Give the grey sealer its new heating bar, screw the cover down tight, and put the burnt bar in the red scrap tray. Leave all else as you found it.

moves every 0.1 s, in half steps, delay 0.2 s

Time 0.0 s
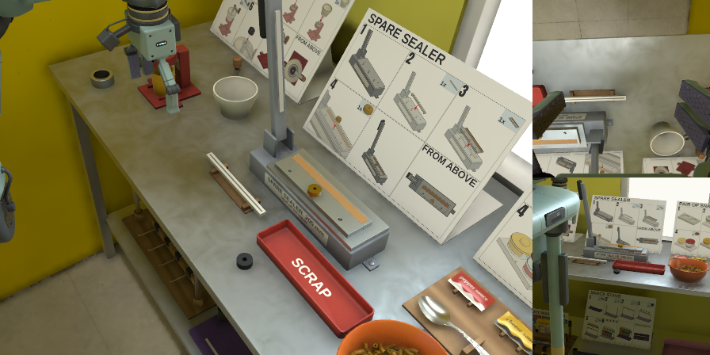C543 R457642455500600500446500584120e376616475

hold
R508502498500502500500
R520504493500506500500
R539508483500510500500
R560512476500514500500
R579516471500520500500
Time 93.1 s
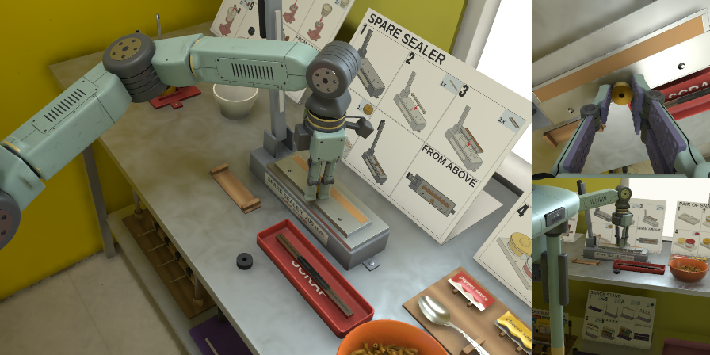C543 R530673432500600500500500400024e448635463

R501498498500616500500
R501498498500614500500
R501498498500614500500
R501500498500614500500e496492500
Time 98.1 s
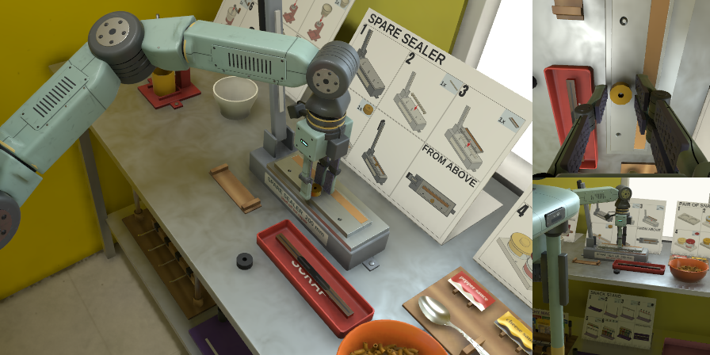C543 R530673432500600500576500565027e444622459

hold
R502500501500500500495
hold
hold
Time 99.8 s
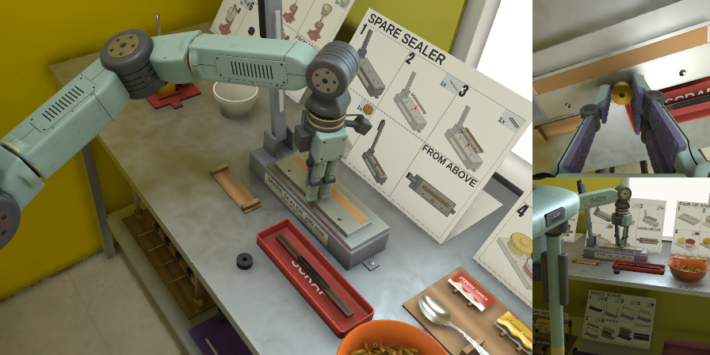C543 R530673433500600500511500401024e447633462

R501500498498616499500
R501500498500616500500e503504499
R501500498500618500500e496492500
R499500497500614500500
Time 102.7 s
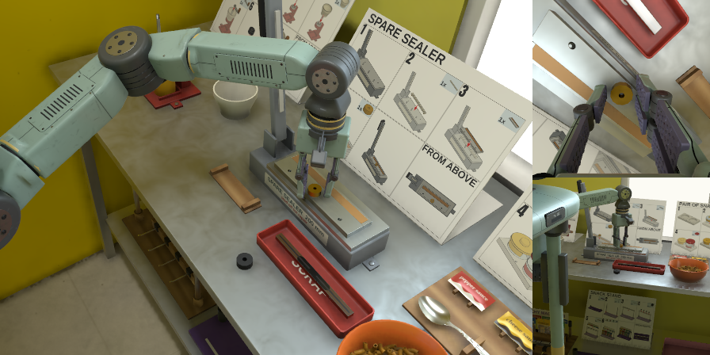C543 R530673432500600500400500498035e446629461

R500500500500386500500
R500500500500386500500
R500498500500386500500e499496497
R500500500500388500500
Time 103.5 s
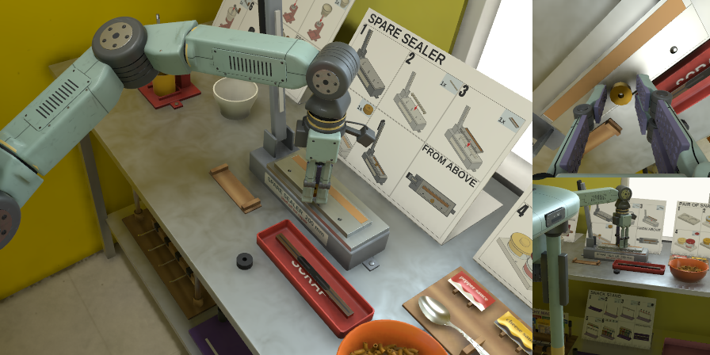C543 R530673432500600500510500401035e445626460

R500500500500386500500
R500500500500384500500
R500500500500384500500e502502501
R500500500500384500500
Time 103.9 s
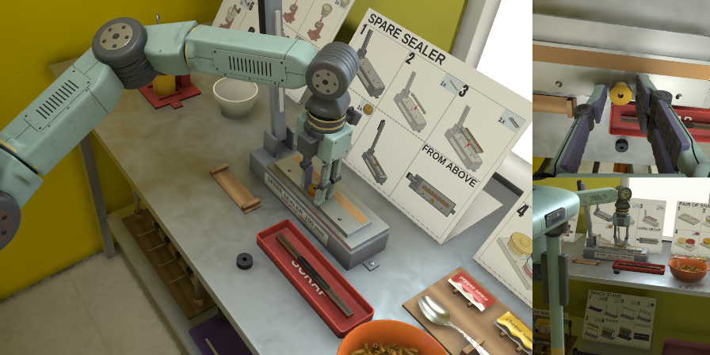C543 R530673432500600500581500441035e445624460

R500502500497386501500e499500502
R500498500500386500500e502506501
R500498500500388500500
R500502500500396500479
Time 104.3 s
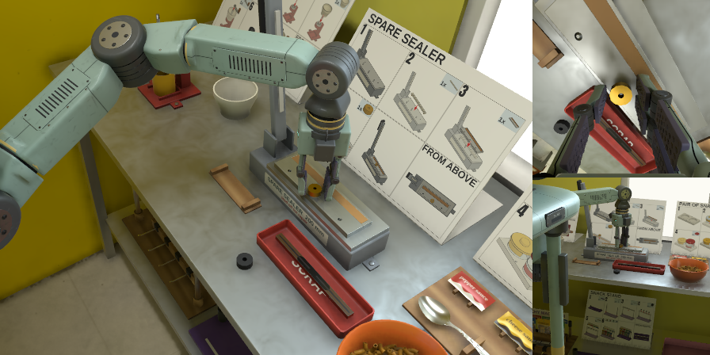C543 R530673432500600500598500520035e445625460

R500500500500434500500
R500500500500470500500
R500500500
R500500500
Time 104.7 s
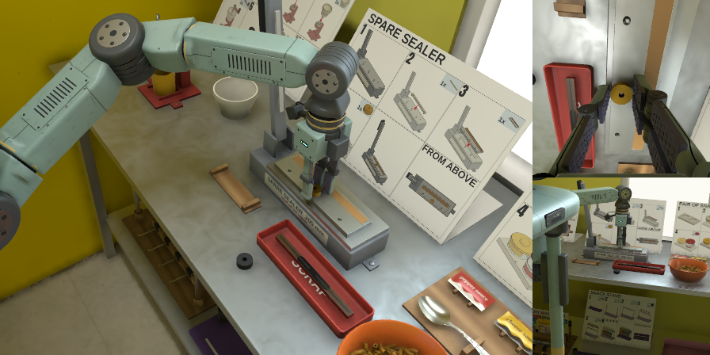C543 R530673432500600500575500566025e444623459

hold
hold
R500500500500546500500
R500500500500594500500
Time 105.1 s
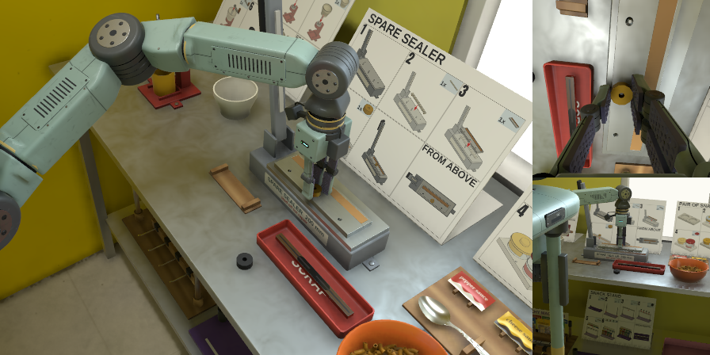C543 R530673432500600500575500566023e444623459

R500500500500616500500
R501500498500614500500
R501500498500616500500
R501500498500616500500
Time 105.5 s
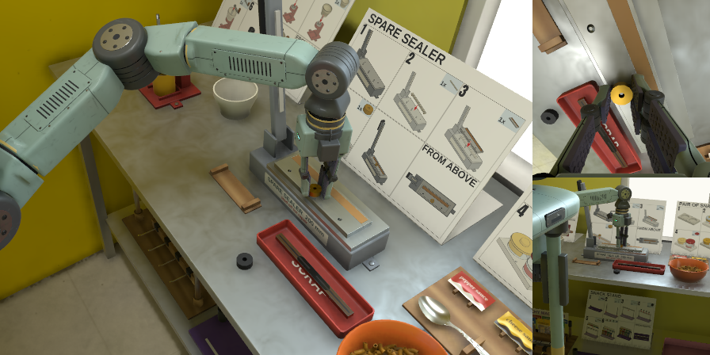C543 R530673432500600500600500498023e445627461

R501500498500616500500
R501500498500612500500
R501500498500616500500
R501500498500614500500
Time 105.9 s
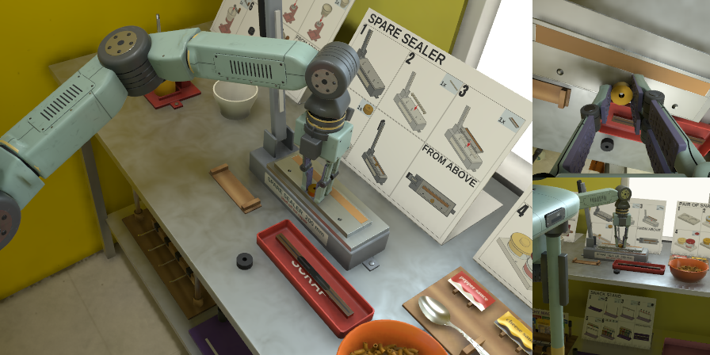C543 R530673432500600500566500425023e447631462

R501500498500614500500
R501500498500616500500
R500500500500614500500e507524504
R501500498500614500500e504508500
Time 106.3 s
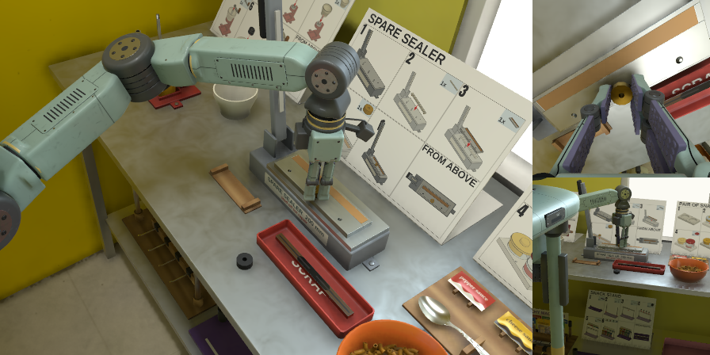C543 R530673432500600500488500401023e448635462

R500500500500614500500e498492499
R500500500500614500500
R500500500500614500500
R500500500500612500500
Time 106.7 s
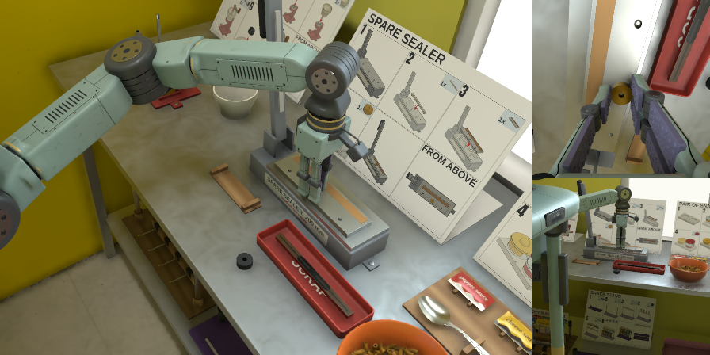C543 R530673432500600500419500442023e448635463

R500500500500596500500e496490500
R500500500500584500500
R500500500500574500500
R500500500500574500500
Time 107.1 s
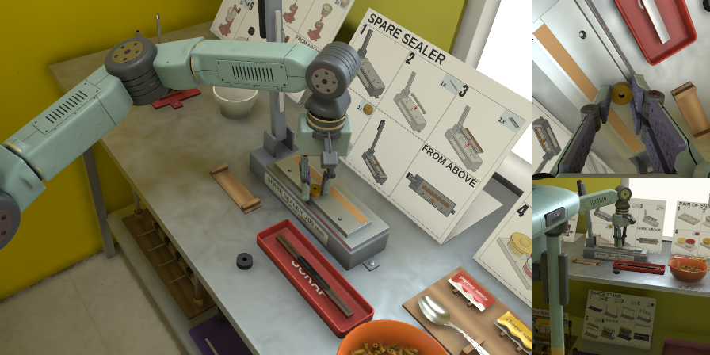C543 R530673432500600500400500509023e448635463

R502500501500574500500
R502500501501574498500
R502500501501574498500e500500500
R502500501501576498500e494484499
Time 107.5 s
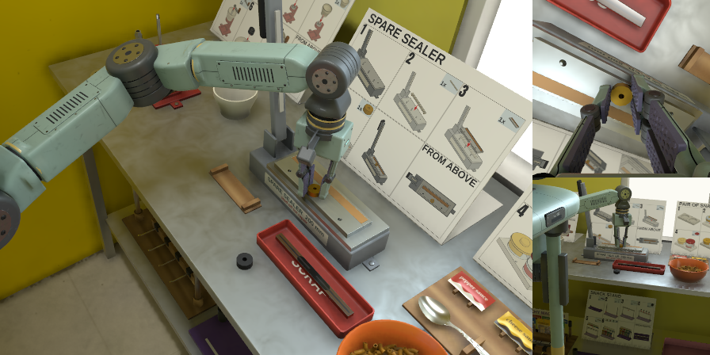C543 R530673432500600500417500556024e449637463

R500500500500578500500
R500500500500570500500
R499500502500544500500
R502500501500518500500
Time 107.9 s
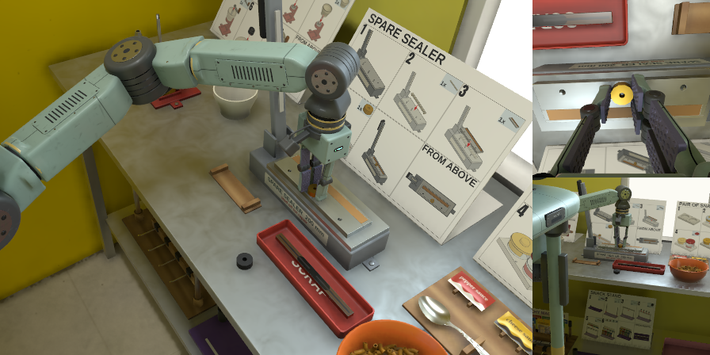C543 R530673432500600500457500590024e448636463

R502500501
hold
R502500501501500498517
hold
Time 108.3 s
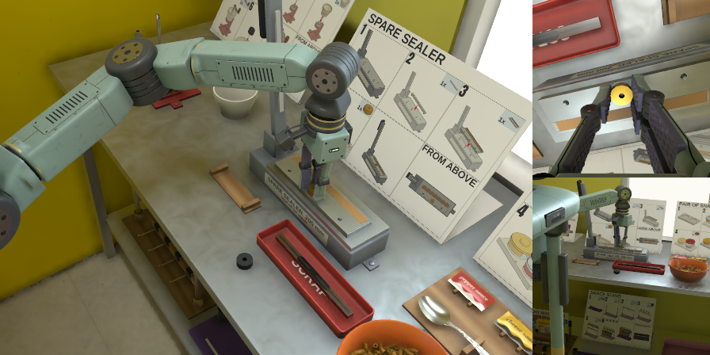C543 R530673432500600500464500593023e448636463

hold
hold
hold
hold
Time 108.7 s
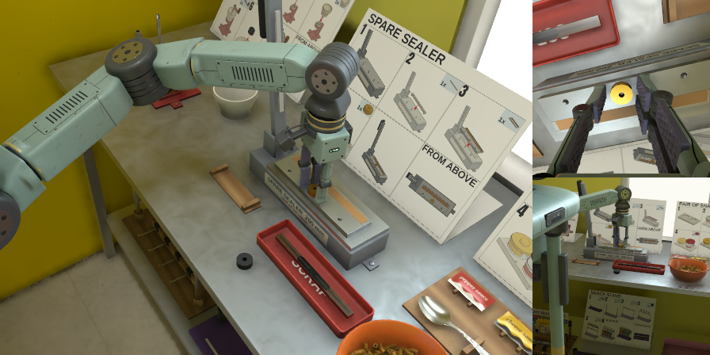C543 R530673432500600500464500593040e448636463

R500496500
R500480500
R498462499500500500540
R497450498500500500540
R491444495500500500540
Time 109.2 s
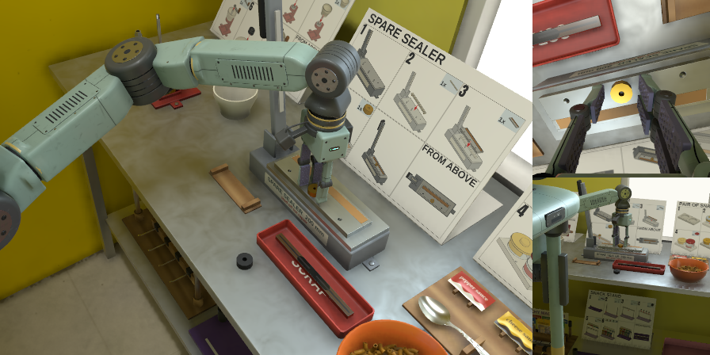C543 R530670432500600500464500593040e448634462

R478436485500500500540
R466434476500500500540
R457446471500500500540
R455462470499500502540
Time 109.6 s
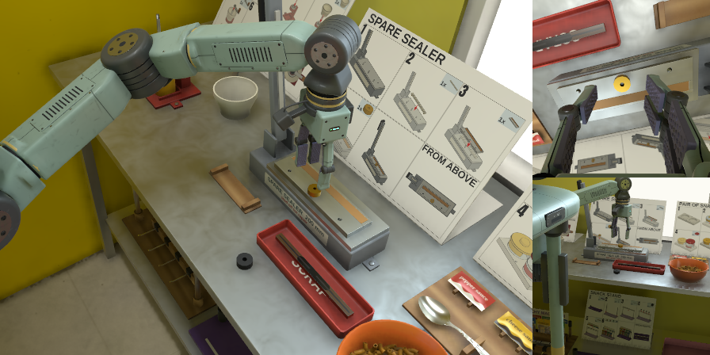C543 R527658430500600500464500593066e447628460

R465478477499500502540
R477486484499500502532
R488494493
R495500497
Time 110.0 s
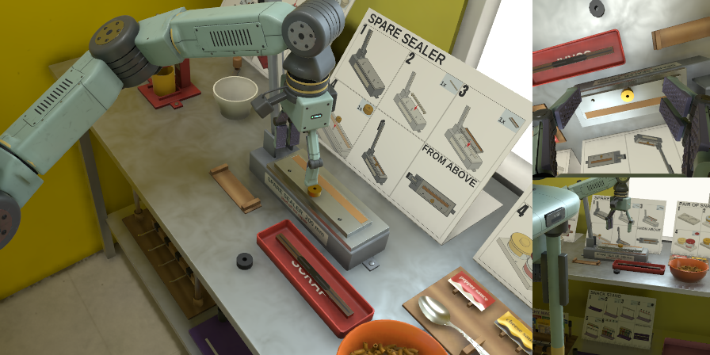C543 R519650424500600500464500593101e443624461

hold
hold
hold
hold
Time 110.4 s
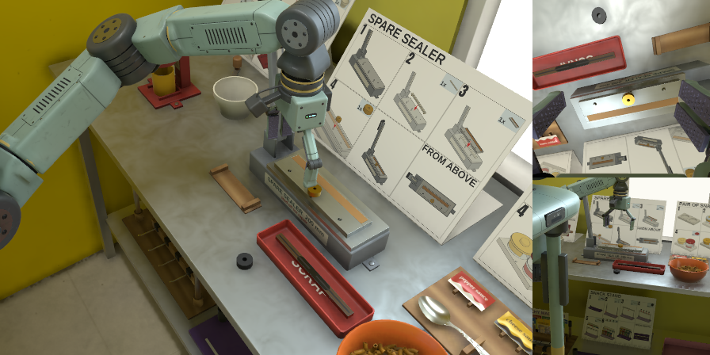C543 R517650424500600500464500593120e443624461

hold
hold
hold
hold
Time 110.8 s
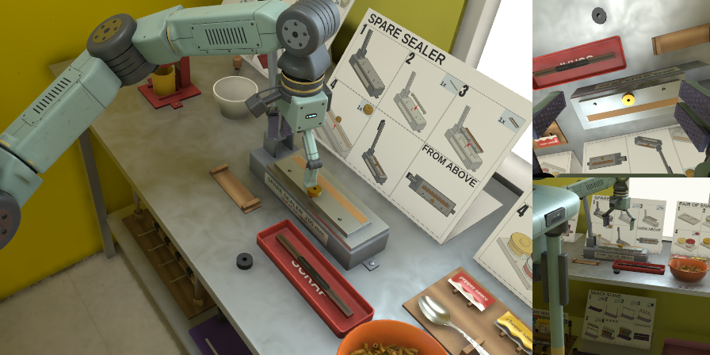C543 R517650424500600500464500593120e443624461

hold
hold
hold
hold
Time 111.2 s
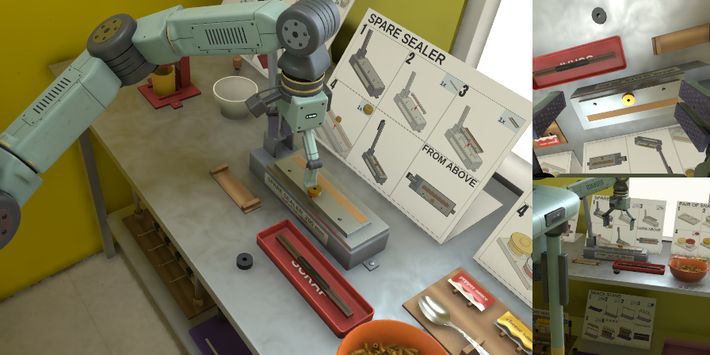C543 R517650424500600500464500593120e443624461

done
